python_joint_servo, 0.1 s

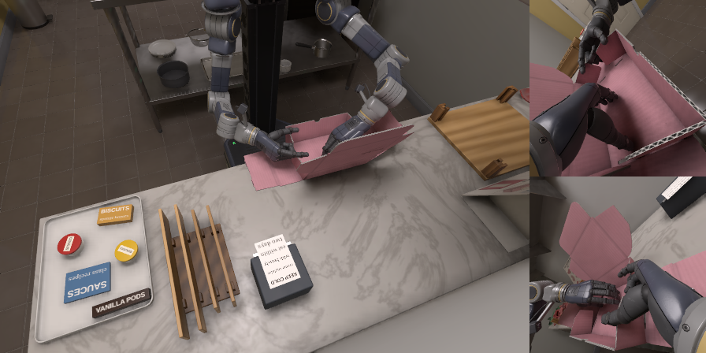R joints 42 18 -34 98 79 -59 32, 530 -97 900, 9 99 -7, 99 -10 -6, 57, tips 16 -3 124, 17 96 126, 7 42 73, -9 40 66, -21 39 59. L joints 26 72 -67 70 90 -75 -57, 558 45 835, 15 -1 -99, 1 100 -1, 92, tips 13 7 124, 19 -100 126, 3 -100 125, -13 -100 122, -28 -100 105. Torso joints 440. Base. Camera 1029 -406 1567, -52 20 -83, 33 94 3
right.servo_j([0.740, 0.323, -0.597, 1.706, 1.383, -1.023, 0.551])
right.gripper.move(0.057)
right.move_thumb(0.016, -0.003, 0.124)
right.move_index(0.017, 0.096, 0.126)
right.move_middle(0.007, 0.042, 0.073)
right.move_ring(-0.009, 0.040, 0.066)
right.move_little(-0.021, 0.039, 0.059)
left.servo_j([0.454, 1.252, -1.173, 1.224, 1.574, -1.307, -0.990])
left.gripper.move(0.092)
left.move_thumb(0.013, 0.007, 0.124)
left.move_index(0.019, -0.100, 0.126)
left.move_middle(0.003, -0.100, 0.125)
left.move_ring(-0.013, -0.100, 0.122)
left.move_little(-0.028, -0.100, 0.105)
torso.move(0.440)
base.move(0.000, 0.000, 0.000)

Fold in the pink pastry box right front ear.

right.servo_j([0.728, 0.336, -0.600, 1.677, 1.393, -1.019, 0.554])
right.gripper.move(0.043)
right.move_thumb(0.016, 0.012, 0.125)
right.move_index(0.016, 0.082, 0.127)
right.move_middle(0.007, 0.044, 0.073)
right.move_ring(-0.010, 0.040, 0.064)
right.move_little(-0.021, 0.040, 0.058)
left.servo_j([0.444, 1.238, -1.188, 1.198, 1.567, -1.308, -1.010])
left.gripper.move(0.076)
left.move_thumb(0.015, -0.001, 0.126)
left.move_index(0.021, -0.099, 0.126)
left.move_middle(0.004, -0.098, 0.126)
torso.move(0.438)
